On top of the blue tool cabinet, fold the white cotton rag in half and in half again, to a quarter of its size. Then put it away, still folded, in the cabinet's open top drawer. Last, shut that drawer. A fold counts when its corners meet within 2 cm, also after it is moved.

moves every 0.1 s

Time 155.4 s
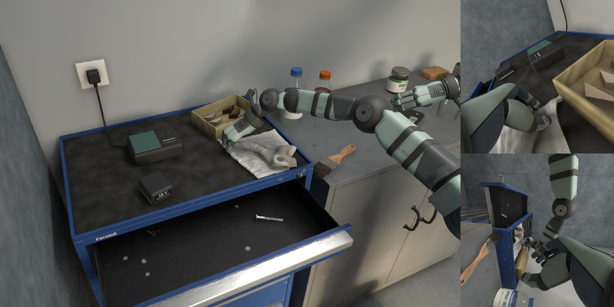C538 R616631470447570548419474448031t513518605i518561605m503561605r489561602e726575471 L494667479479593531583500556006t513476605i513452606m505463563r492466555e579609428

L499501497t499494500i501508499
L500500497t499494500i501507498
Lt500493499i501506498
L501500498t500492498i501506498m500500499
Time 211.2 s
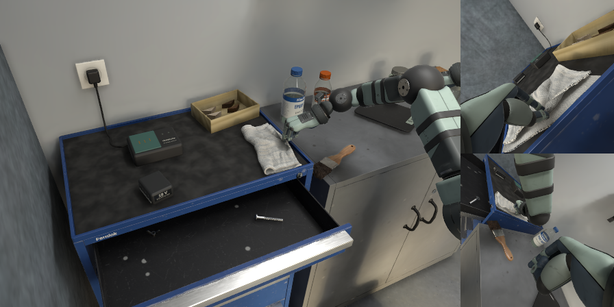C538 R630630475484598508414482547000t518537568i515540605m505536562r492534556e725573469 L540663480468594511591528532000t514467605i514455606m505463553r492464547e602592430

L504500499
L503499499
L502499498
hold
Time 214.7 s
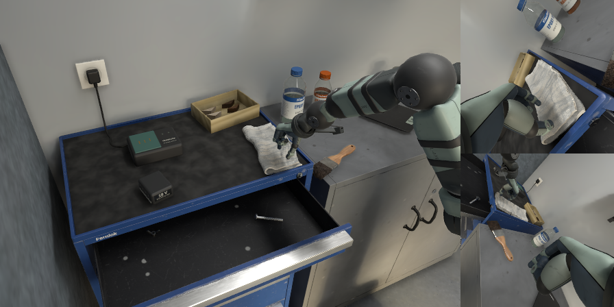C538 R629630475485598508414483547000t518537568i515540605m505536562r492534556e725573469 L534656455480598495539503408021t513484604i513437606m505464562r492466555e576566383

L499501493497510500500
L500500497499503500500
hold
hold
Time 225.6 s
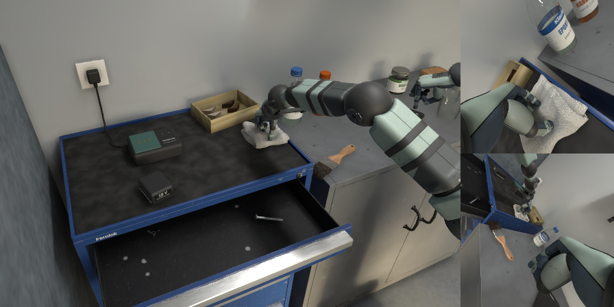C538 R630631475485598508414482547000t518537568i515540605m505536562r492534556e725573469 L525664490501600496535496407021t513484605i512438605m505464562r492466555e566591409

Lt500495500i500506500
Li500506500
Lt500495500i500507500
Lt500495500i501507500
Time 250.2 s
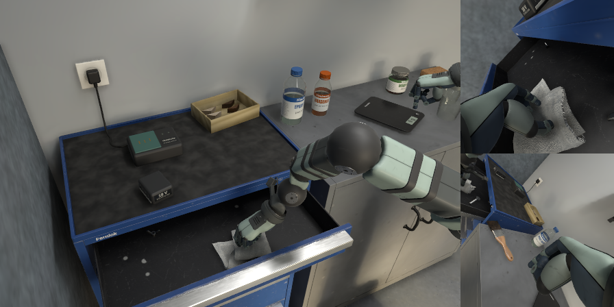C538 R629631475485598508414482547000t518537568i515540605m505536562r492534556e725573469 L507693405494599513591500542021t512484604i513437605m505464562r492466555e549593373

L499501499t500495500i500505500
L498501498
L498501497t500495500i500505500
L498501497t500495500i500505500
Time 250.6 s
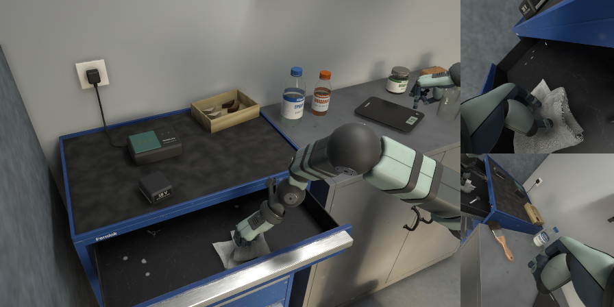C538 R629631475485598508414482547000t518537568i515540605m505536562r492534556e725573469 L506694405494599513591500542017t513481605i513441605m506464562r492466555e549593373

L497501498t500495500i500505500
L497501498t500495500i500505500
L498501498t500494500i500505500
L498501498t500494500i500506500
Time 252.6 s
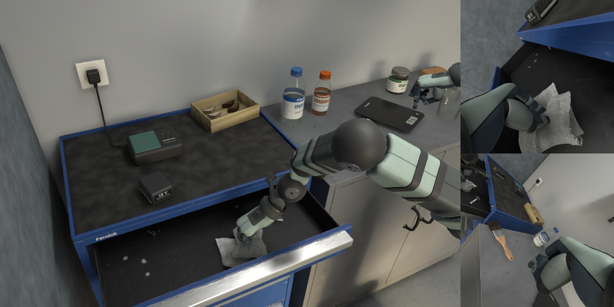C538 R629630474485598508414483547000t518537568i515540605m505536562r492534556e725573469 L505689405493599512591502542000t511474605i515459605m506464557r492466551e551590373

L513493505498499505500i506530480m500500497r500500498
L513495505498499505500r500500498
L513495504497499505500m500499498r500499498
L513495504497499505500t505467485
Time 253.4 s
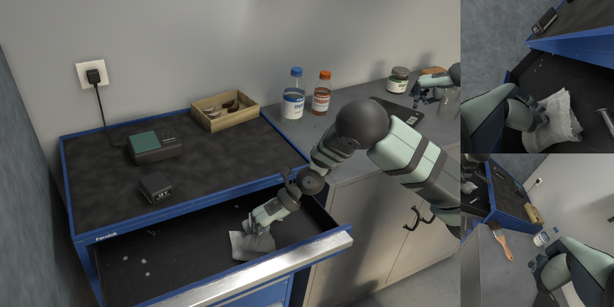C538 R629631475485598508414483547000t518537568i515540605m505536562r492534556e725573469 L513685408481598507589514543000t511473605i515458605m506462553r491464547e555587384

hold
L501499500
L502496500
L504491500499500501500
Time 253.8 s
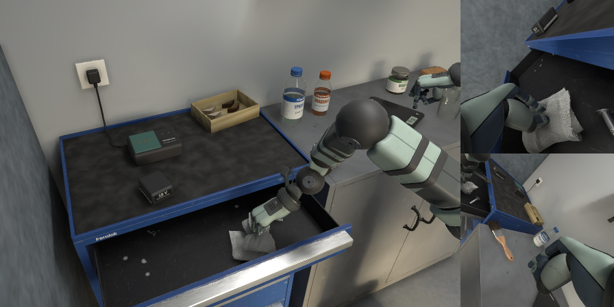C538 R629631475485598508414483547000t518537568i515540605m505536562r492534556e725573469 L513685408481598507589514543000t511473605i515458605m506462553r491464547e555587384

L505486500499500503500
L506484500499499503500
L506484501499499503500
L506485501498500503500
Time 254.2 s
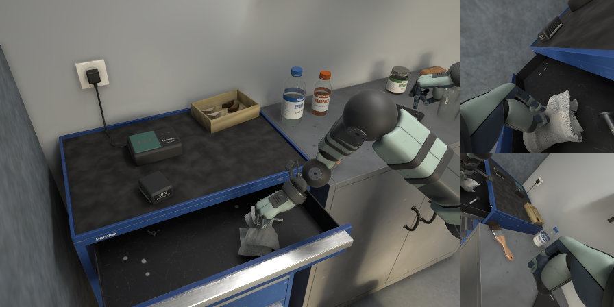C538 R629630475485598508414483547000t518537568i515540605m505536562r492534556e725573469 L515678409477597505588519543000t511473605i514458605m506462553r491464547e558583385

L507485501498500503500
L507485501498499504500e513490511
L508486501498499504500e516488515
L509486502498499504500e517489516
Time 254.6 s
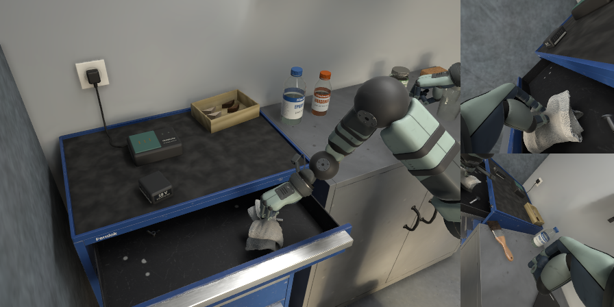C538 R629631475485598508414483547000t518537568i515540605m505536562r492534556e725573469 L517673409473596502587524543000t511473604i514458605m506462553r491464547e563579389

L509486502498499505500e519489517
L509486502498499505500e521490518
L507489501498500504500e515493513
L504494500499500502500
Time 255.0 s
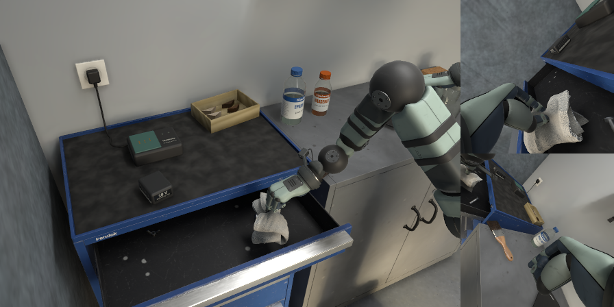C538 R630630475485598508414482547000t518537568i515540605m505536562r492534556e725573469 L521668410467594499585531543000t511473604i514458605m506462553r491464547e571574395

hold
hold
hold
hold
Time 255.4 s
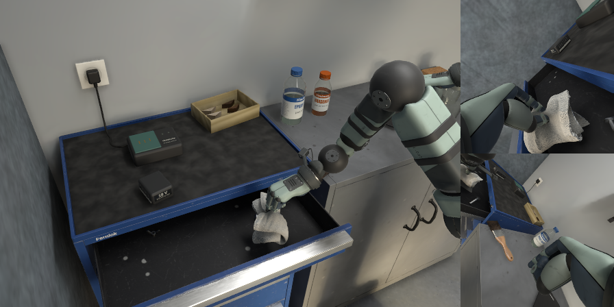C538 R629631475485598508414483547000t518537568i515540605m505536562r492534556e725573469 L521667410466594499585531543000t511473604i514458605m506462553r491464547e571574395

hold
hold
hold
hold
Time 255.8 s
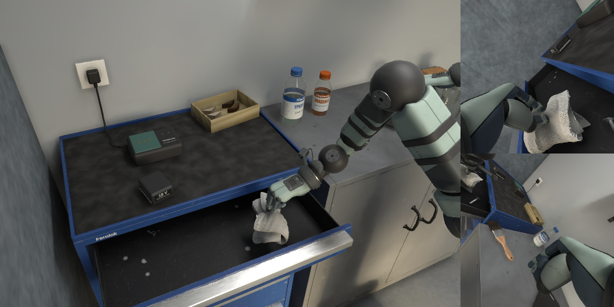C538 R629631475485598508414483547000t518537568i515540605m505536562r492534556e725573469 L521667410466594499585531543000t511473604i514458605m506462553r491464547e571574395

hold
hold
hold
hold
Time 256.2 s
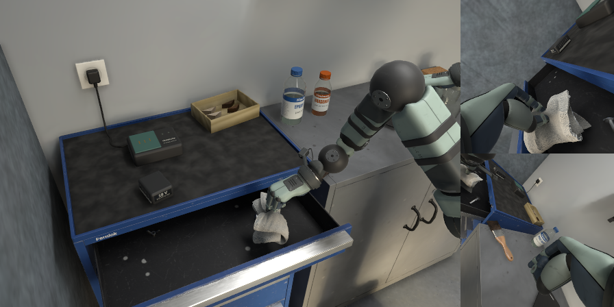C538 R629631475485598508414483547000t518537568i515540605m505536562r492534556e725573469 L521667410466594499585531543000t511473604i514458605m506462553r491464547e571574395

L505501501
L508503502
L509505502
L509506503
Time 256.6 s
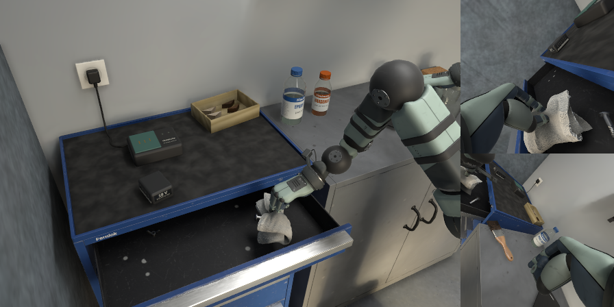C538 R629631475485598508414482547000t518537568i515540605m505536562r492534556e725573469 L524669411466594499585531543000t511473604i514458605m506462553r491464547e572575398

L509506503
L508506502500500499500
L508508502501500499500
L508509502501500499500
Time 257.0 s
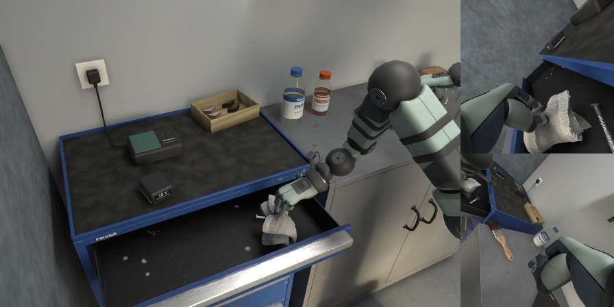C538 R629631475485598508414483547000t518537568i515540605m505536562r492534556e725573469 L527673413468595500585529544000t511473604i514458605m506462553r491464547e573577401

L508509502501501498500
L507508502
L505505501
hold
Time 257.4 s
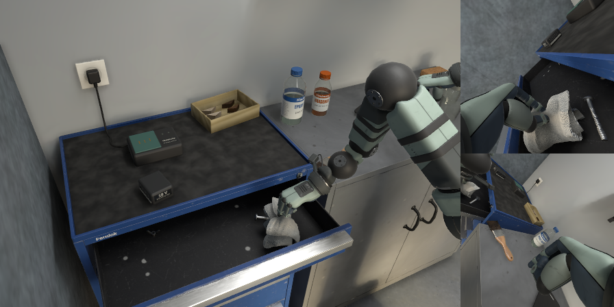C538 R629631475485598508414483547000t518537568i515540605m505536562r492534556e725573469 L529676414469595501586528543000t511473604i514458605m506462553r491464547e573579404

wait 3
L500499499
L499499499
hold
hold
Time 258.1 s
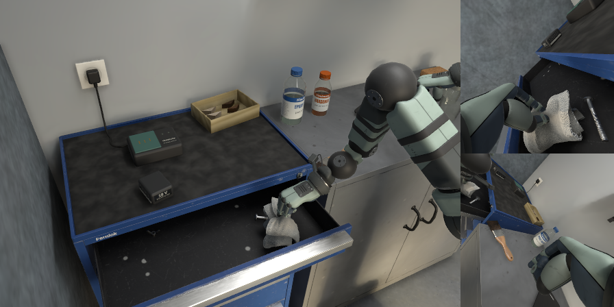C538 R629631475485598508414482547000t518537568i515540605m505536562r492534556e725573469 L529676414469595501586527543000t511473604i514458605m506462553r491464547e572579403

hold
L501482500
L501465500
L501458500500501499500
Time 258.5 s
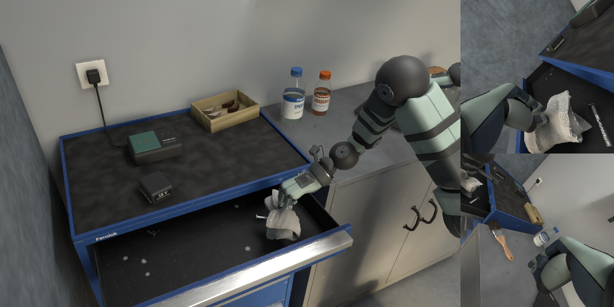C538 R629631475485598508414483547000t518537568i515540605m505536562r492534556e725573469 L529666414469595501586527543000t511473604i514458605m506462553r491464547e575573399

L501457500499504499500
L501457501497508498500
L501459502495512497500
L501460503494515497500
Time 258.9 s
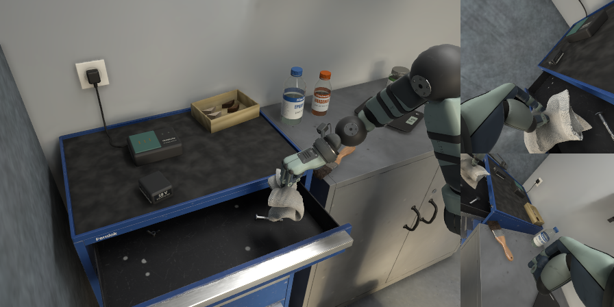C538 R630630475485598508414482547000t518537568i515540605m505536562r492534556e725573469 L529650415472596500591526532000t511473604i514458605m506462553r491464547e582563384

L501461503494517497500
L502468504495518497500e498496462
L502475507496518498500e469514458
L500483508498519499500e455526461
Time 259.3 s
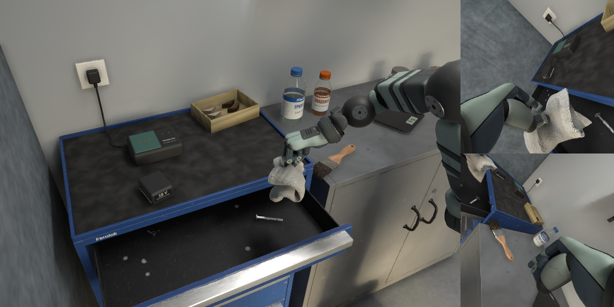C538 R630630475484598508414482547000t518537568i515540605m505536562r492534556e725573469 L530636417475597499597525505000t512473605i514458605m506462553r491464547e579562366

L499490508499519499500e459529468
L500493510499519499500e467528474
L502494511500520499500e474528479
L503494511500520500500e478526481
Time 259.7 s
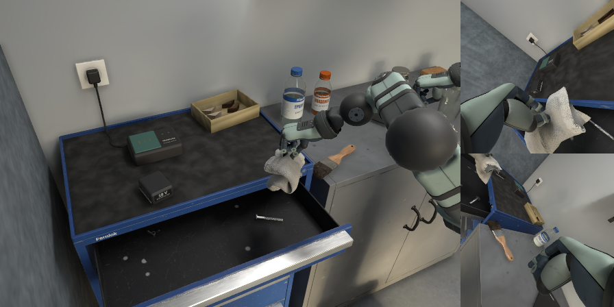C538 R629631475485598508414483547000t518537568i515540605m505536562r492534556e725573469 L530632422478597506594522474000t513473605i514458605m506462553r491464547e564574353

L503493510500519500500e480527483
L502493509500519500500i507531480e481528483
L501493509500519500500e484527485
L502493510500519499500e488524487
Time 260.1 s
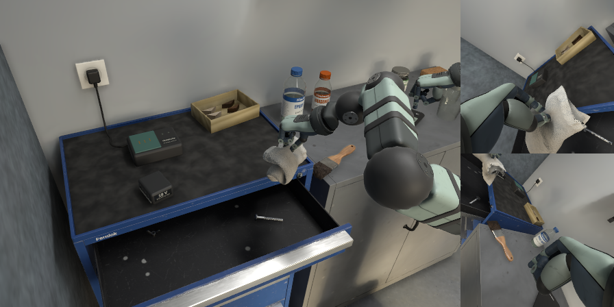C538 R629631475485598508414483547000t518537568i515540605m505536562r492534556e725573469 L530629426481598511583522449000t514473605i514458605m506463553r491464547e557586346

L502494510500520499500e491521489
L503493510500520500500e492519491
L503493510500519500500e491519495
L503495511500519500500e490520499
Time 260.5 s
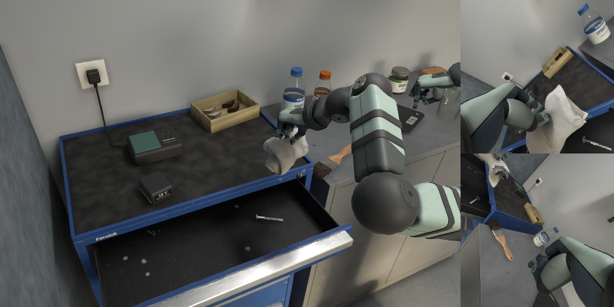C538 R629630474485598508414482547000t518537568i515540605m505536562r492534556e725573469 L530627431486598515566521428000t516473605i514458605m506463553r491464547e553594342

L503498511501519500500t501468485e491520500
L504499512501519500500e492518501
L504499512501520500500e493515503
L505499512501519501500e494512504
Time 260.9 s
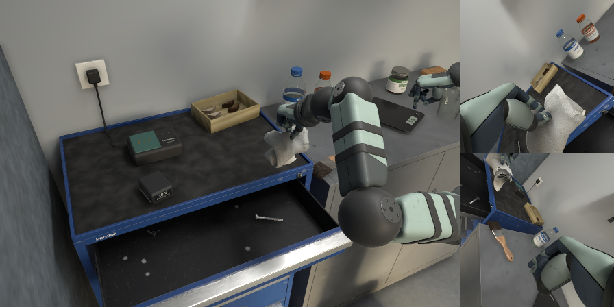C538 R629630475485598508414483547000t518537568i515540605m505536562r492534556e725573469 L531627437491598520542522412000t517473605i514458605m506463553r491464547e549602342

L505499512501519501500
L504500512501519500500
L504500512501519500500
L504500512501519500500
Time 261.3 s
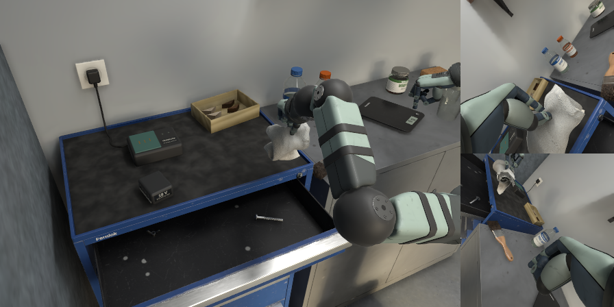C538 R629631475485598508414483547000t518537568i515540605m505536562r492534556e725573469 L532627441496597522520523405000t518472605i514458605m506463553r491464547e548604344

L505500512501519500500t499469485
L505500512501519501500
L504500512501519501500
L504500512500519500500
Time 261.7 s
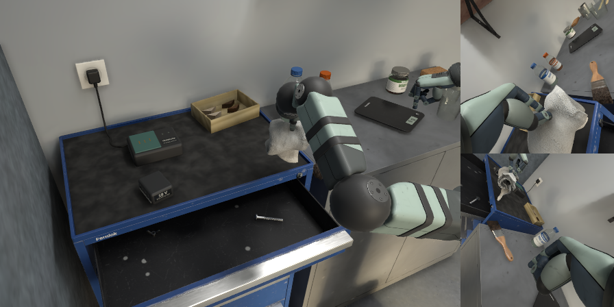C538 R629631475485598508414483547000t518537568i515540605m505536562r492534556e725573469 L534628448503597523488524404000t519472605i514458605m506463553r491464547e547601349

L504500511500519500500
L504500511501519500500
L504501511501518499500
L504502510501518499500
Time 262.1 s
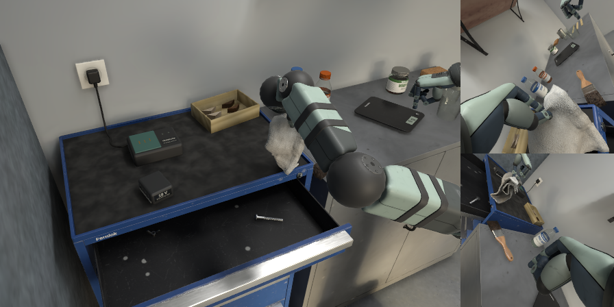C538 R629631475485598508414483547000t518537568i515540605m505536562r492534556e725573469 L535628453510597522462525411000t519472605i514458605m506463553r491464547e547597358

L504503510501519500500
L504503509501519500500
L505502509501519500500t497470485
L505503509500519499500
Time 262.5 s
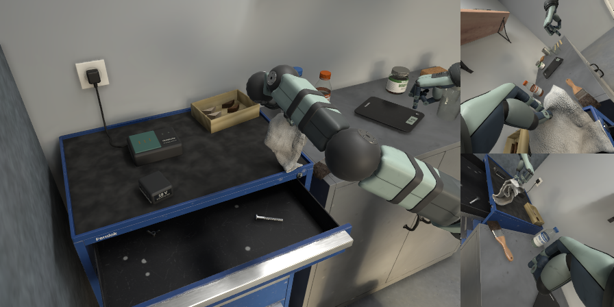C538 R629631475485598508414483547000t518537568i515540605m505536562r492534556e725573469 L537630457516597520440526424000t520472605i514459605m506463553r491464547e549594370

L504503509500519499500t497470485
L504503509501519500500
L505503509501519500500
L505503509500518499500
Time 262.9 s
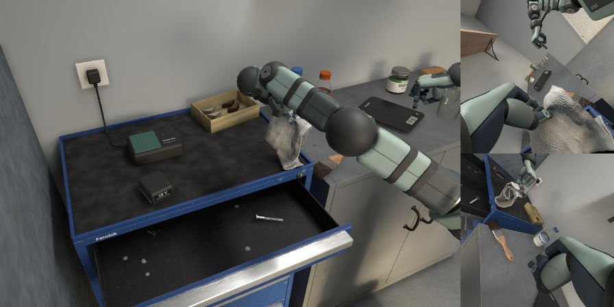C538 R629631475485598508414483547000t518537568i515540605m505536562r492534556e725573469 L538632461522596516422527444000t521471604i514459605m506463553r491464547e552593386

L504503509500517499500
L503502505500511500500
hold
hold
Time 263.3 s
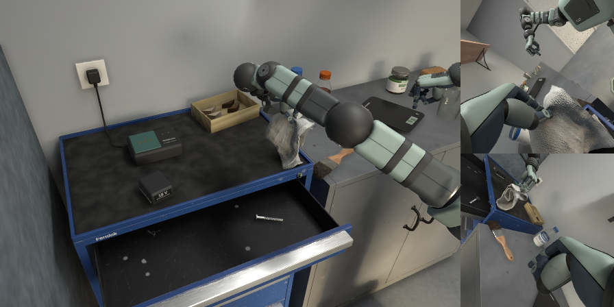C538 R629631475485598508414483547000t518537568i515540605m505536562r492534556e725573469 L539633464525596512413527458000t522471604i514459605m506463553r491464547e555596396

hold
hold
hold
L502500500
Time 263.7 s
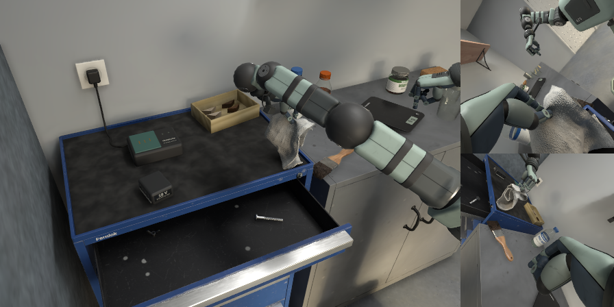C538 R629631475485598508414483547000t518537568i515540605m505536562r492534556e725573469 L539633464525596512414527458000t522471604i514459605m506463553r491464547e555596396

hold
hold
L502499499
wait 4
Ri499502501
